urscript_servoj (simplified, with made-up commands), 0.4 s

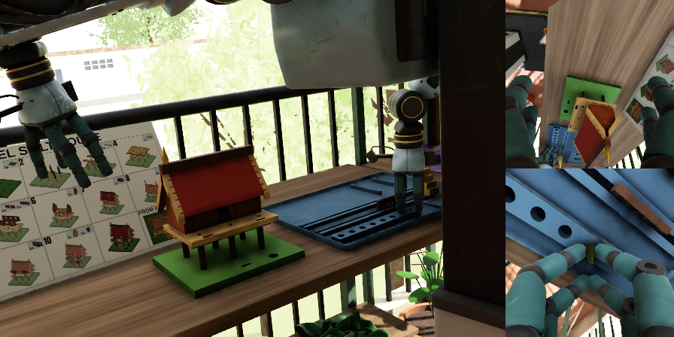R joints 43 90 -98 122 53 -45 112, 245 -376 37, 0 0 -100, 42 -91 0, 7, tips 19 -11 131, 19 12 131, -19 5 130, -19 -6 131. L joints 47 71 -47 115 88 -88 -137, 424 276 258, 2 -21 -98, 100 7 0, 112, tips 19 66 131, 19 -66 131, -19 -66 131, -19 66 131. Torso joints 798. Base. Camera -298 556 398, 73 -65 -23, -68 -73 -11
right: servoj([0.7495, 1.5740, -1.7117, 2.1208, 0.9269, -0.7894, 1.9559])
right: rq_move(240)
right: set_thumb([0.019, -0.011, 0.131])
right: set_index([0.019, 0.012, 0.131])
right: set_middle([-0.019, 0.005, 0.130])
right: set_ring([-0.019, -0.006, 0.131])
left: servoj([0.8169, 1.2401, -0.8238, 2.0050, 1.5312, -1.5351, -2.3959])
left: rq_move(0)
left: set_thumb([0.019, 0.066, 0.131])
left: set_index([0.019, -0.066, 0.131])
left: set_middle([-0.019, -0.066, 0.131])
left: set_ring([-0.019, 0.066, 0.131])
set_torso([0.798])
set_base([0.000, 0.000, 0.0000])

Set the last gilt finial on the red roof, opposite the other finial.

right: servoj([0.8508, 1.6561, -1.5659, 2.3305, 1.0721, -1.0272, 1.8908])
right: rq_move(255)
right: set_thumb([0.019, 0.002, 0.126])
right: set_index([0.019, -0.006, 0.123])
right: set_middle([-0.019, -0.010, 0.123])
right: set_ring([-0.019, 0.008, 0.124])
left: servoj([0.8171, 1.2393, -0.8240, 2.0038, 1.5308, -1.5353, -2.3964])
left: rq_move(1)
